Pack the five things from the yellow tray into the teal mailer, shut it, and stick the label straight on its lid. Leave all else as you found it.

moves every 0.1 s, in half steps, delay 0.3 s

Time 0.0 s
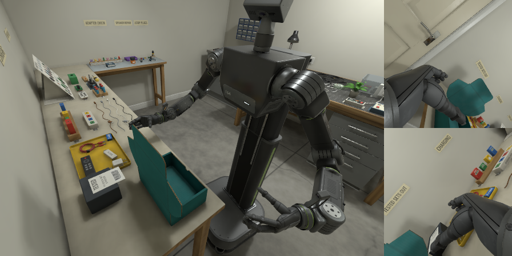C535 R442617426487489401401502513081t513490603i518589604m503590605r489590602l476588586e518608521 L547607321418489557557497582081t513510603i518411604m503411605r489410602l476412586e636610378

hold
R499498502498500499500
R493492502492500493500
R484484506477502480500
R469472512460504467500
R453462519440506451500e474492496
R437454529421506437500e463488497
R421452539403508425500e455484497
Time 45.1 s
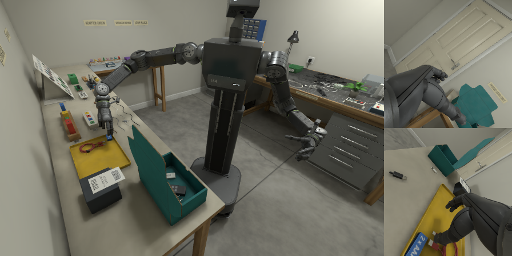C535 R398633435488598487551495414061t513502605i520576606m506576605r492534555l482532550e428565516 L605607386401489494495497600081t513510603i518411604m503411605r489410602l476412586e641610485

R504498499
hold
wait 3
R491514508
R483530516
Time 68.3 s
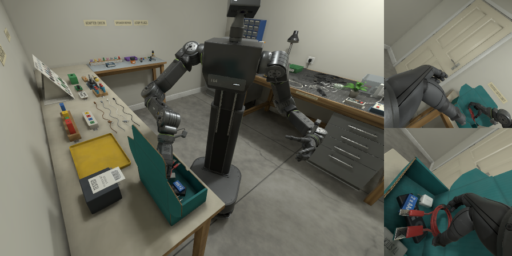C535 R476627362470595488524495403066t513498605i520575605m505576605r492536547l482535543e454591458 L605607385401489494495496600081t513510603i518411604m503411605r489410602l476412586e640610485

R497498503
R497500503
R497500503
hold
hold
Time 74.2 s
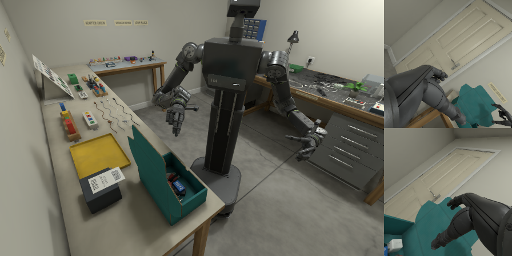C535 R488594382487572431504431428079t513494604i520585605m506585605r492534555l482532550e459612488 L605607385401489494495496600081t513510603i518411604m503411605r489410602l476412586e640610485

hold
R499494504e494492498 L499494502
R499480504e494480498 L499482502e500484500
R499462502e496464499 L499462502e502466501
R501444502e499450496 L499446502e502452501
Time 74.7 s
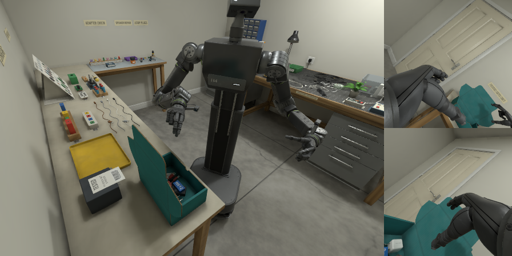C535 R489594382487572431504431428079t513494604i520585605m506585605r492534555l482532550e459612488 L605607385401489494495496600081t513510603i518411604m503411605r489410602l476412586e640610485

R501434502e497444495 L499434502e504444501
R501438502e499444498 L501436502e502444501
R499442502e500446500 L501442504e500444500
R499454502e502448507 L499454502e496448501
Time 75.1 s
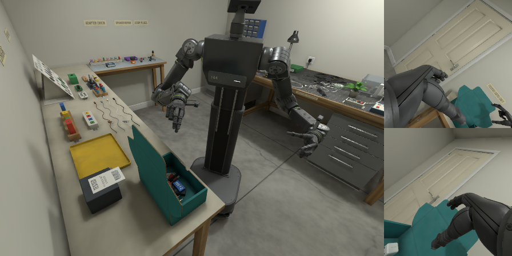C535 R489588382487572431504431428079t513494604i520585605m506585605r492534555l482532550e458607487 L605600385401489494495496600081t513510603i518411604m503411605r489410602l476412586e641605485

Re502464507 L499472502e496464499
hold
hold
hold
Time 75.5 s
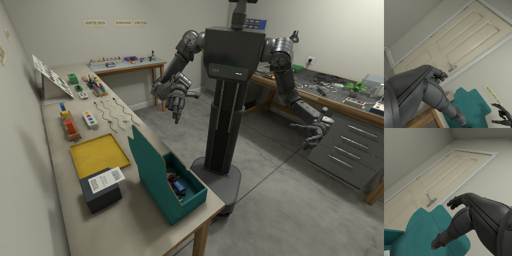C535 R489578382487572431504431428079t513494604i520585605m506585605r492534555l482532550e458598487 L605591385401489494495496600081t513510603i518411604m503411605r489410602l476412586e641596485

hold
B502506493
B506516481
B511528466
B516538453
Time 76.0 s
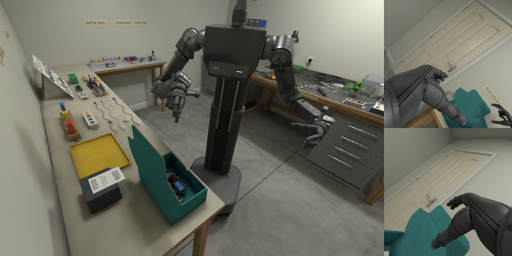C535 R489578382487572431504431428079t513494604i520585605m506585605r492534555l482532550e459595487 L605590385401489495495496600081t513510603i518411604m503411605r489410602l476412586e641594485

B521547442
R504500495 B524553434
B525556429
B526557427
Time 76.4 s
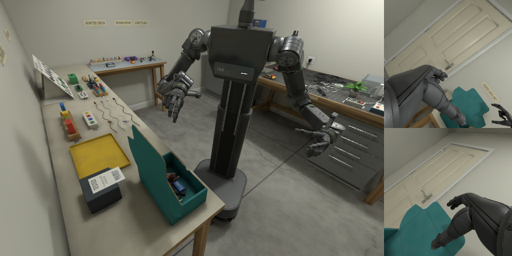C535 R486578381479571433496431428079t513494604i520585605m506585605r492534555l482532550e467595488 L602590371401489506506497600081t513510603i518411604m503411605r489410602l476412586e647594469

B525556429
B523552435
B520545444
B516536454
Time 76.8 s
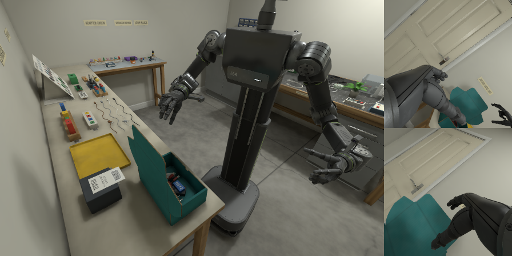C535 R481578378465571439480431430079t513494604i520585605m506585605r492534555l482532550e484595488 L592590343404489527528497596081t513510603i518411604m503411605r489410602l476412586e657594431

B511526467
B506515482
hold
hold
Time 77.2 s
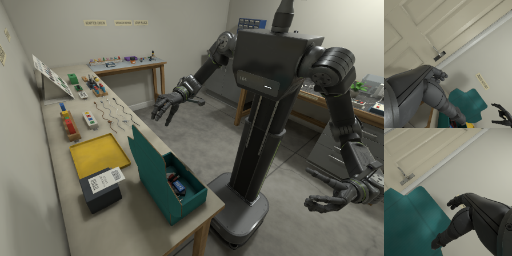C535 R476578376456572446469431434079t513494604i520585605m506585605r492534555l482532550e498595485 L580591324410489542543496590081t513510603i518411604m503411605r489410602l476412586e659594398

hold
hold
hold
hold
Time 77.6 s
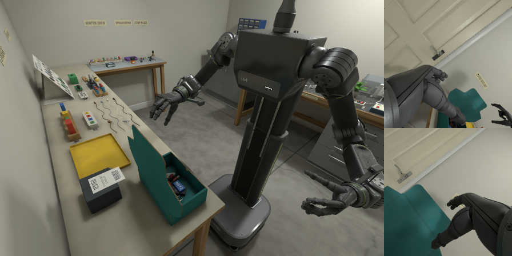C535 R475578378455571446468431435079t513494604i520585605m506585605r492534555l482532550e501595484 L579590323411489544544497590081t513510603i518411604m503411605r489410602l476412586e659594393

R501498502
hold
hold
hold
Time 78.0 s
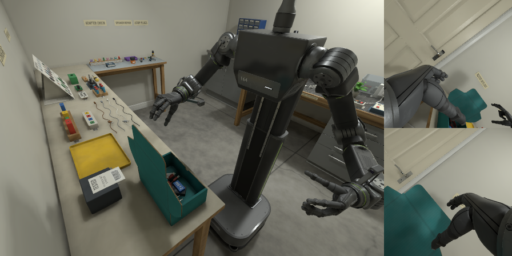C535 R476578377455572447468431435079t513494604i520585605m506585605r492534555l482532550e501595484 L579590323411489544544496590081t513510603i518411604m503411605r489410602l476412586e658594392

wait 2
Lr500501500
Li501500500r500515501l500505502
Li502500500m501500500r500540492l502528506
Lm502500500r502553468l506550491
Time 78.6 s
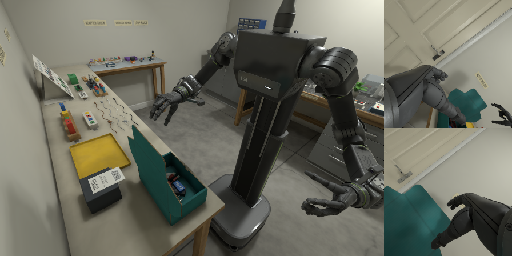C535 R476578377455572447468431435079t513494604i520585605m506585605r492534555l482532550e501595484 L579590323411489544544496590081t513510603i518411604m503411605r489410602l476412586e659594392

Lr502538454l506548467
Ll502526462
Lr501501483l501505475
Ll500498490
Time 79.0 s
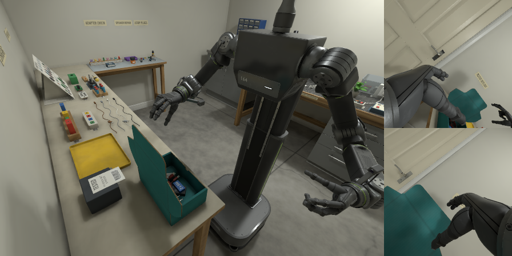C535 R476578377455572447468431435079t513494604i520585605m506585605r492534555l482532550e501595484 L579590323411489544544496590081t513510603i520411604m505411605r490460583l481453586e659594392

Rt500502500i500497500m500498500 L499498502t500498501i500505501m500502500r500500498l501499496
Rt500508500i500491500m500492500 L483494501497502495500t500495501i500506501m500505500r500500499
Rt500512500i500487500m500488500 L460486501494502486500m500505500
Rt500511500i500487500m500488500 L430480504486504477500t500497501i500501500m500501500
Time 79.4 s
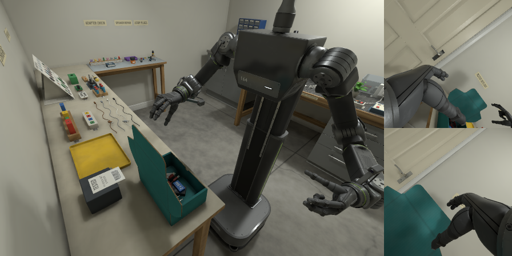C535 R476578377455572447468431435079t513494605i520585605m506585605r492534555l482532550e501595484 L579590323411489544544496590081t513511603i520411604m505411605r492466556l482467552e659594392

Rt500510500i500493500m500488500 L405476505480504469500t500492501i500503500m500502500r500500499l500500499
Rt500504500i500495500m500495500 L385478514474504467500t500499500i501500500r499500500
Rt500504500i500496500m500495500 L377482522469502466500i500499500r500500501
Rt500503500 L375490534462502472500r500500501
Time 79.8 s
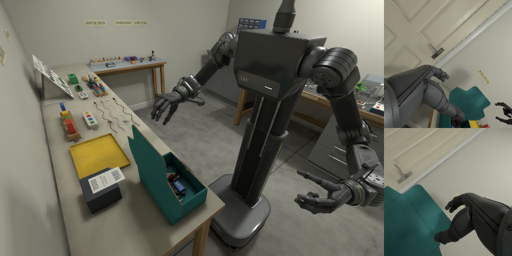C535 R476578377455572447468431435053t513506605i520570605m506572605r492534555l482532550e501595484 L571589323411499546546497589077t513506605i520417605m505415605r492466555l482467550e660592388

Rt500503500 L380498545458502479500t500501500
Rt500507499i500496500m500496499r500500499 L388504554455502489500
Rt500501500i500499500m500499500r499500500 L395510558454502494500
Ri500501500 L403518561452502498500
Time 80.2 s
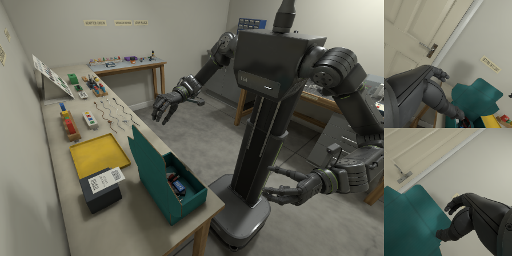C535 R476578377455572447468431435043t513511605i520566605m505566605r492534555l482532550e501595484 L550588326414523545547504588075t513504604i520417605m505416605r492466556l482467550e663585369

Rt500498500i500502500m500502500 L408522562451504502500
Rm500501500 L417526563453506505500
Rr501500500 L423530561453506509500
L429530556453508511500
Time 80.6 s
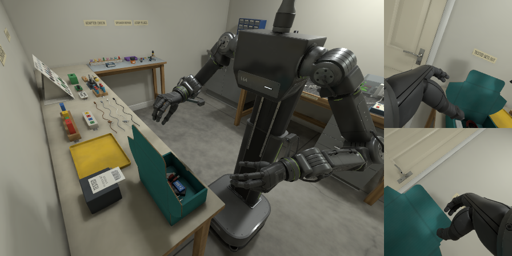C535 R476578377455572447468431435039t513513605i520565605m506565605r491534555l482532550e501595484 L533591335415537538549525584075t513504605i520417605m505416605r492466556l482467550e652592365

L434532553455508512500
L437532550455510512500
L438532546457512512500
L439530542457514512500
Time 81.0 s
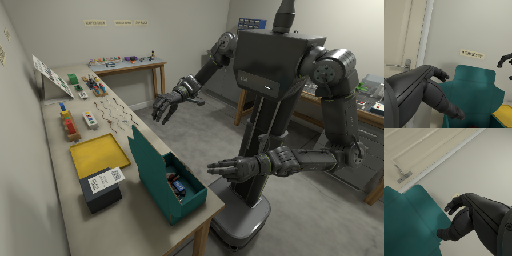C535 R475578377455572447468431435041t513513604i520566605m506566605r492534555l482532550e501595484 L520596345415542531550549572075t513504605i520417605m505416605r492466556l482467550e641600369

L440528539457514512500
L442526535457514512500
R500498500 L441524528457516512500
R495498488 L439522523457518510500
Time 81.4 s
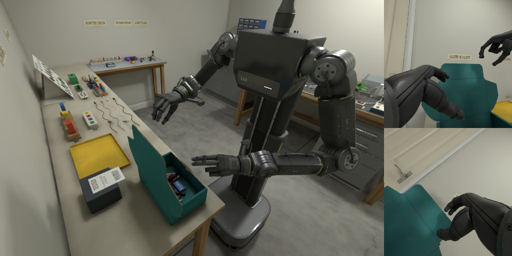C535 R475578377455572447468431435041t513513604i520566605m506566605r492534555l482532550e501595484 L509601352413543526550568553075t513504605i520417605m505416605r492466556l482467550e633601365

R490498472 L439520517458518508500
R480498448 L436516512457520504500
R473498429 L435512508458520502500
R472498419500502500500 L435508501458520500500
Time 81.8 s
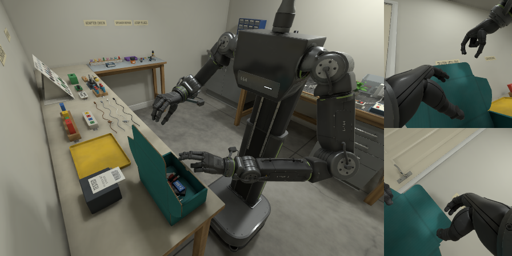C535 R475578376455571446468431435041t513513604i520566605m506566605r492534555l482532550e501595483 L499605357412543523548582530075t513504605i520417605m505417605r492466556l482467550e623600356

R474498419 L437506496461518499500
R478498433 L446502492467516498500
R484498449 L458500494475512499500
R492498471 L476498497
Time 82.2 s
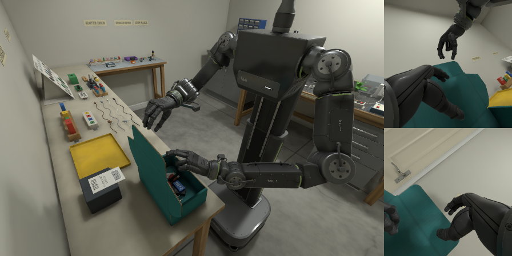C535 R470578364455572447468431435041t513513604i520566605m506566605r492534555l482532550e499595473 L488608358414546522548588504075t513504605i520417605m505417605r492466556l482467550e610595346

L490496499492504498500
R501498498
hold
R501498502500502500500 L501498502500500500500
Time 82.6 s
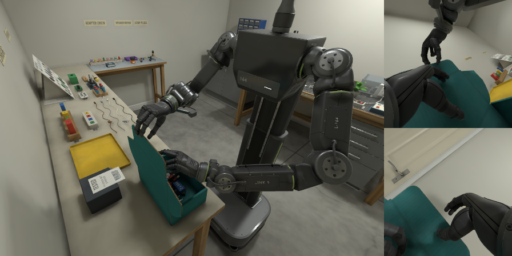C535 R467578356455572447467431435041t513513604i520566605m506566605r492534555l482532550e499593463 L481609357416549521548587489075t513504605i520417605m505417605r492466556l482467550e600589341

hold
hold
hold
hold
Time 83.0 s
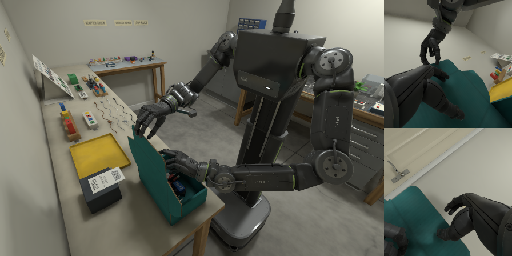C535 R467578356454572447467431435041t513513604i520566605m506566605r492534555l482532550e499593463 L481608357416550521549586488075t513504605i520417605m505417605r492466556l482467550e600588340

hold
L501498502
L503496505
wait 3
L502500501
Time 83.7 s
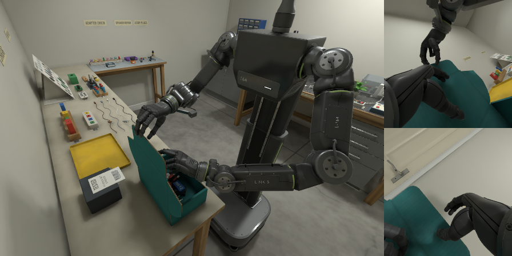C535 R467578356454572448467431435041t513513604i520566605m506566605r492534555l482532550e499594463 L481608357416550521549587488075t513504605i520417605m505417605r492466556l482467550e600588340

hold
R500506500 L497500497
R500518500 L488500490
R500530500 L482500484
R503534503 L482498482
R507530506 L486498485
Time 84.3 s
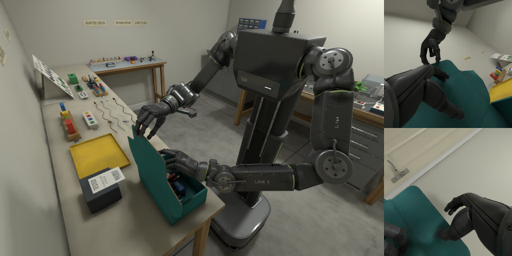C535 R467578356454572448467431435041t513513604i520566605m506566605r492534555l482532550e499594463 L481608357416550521549587488075t513504605i520417605m505417605r492466556l482467550e600588340

R514518510498500501500 L490498491
R520510516
R525504522 L498498499
R530506526498498501500e512510524
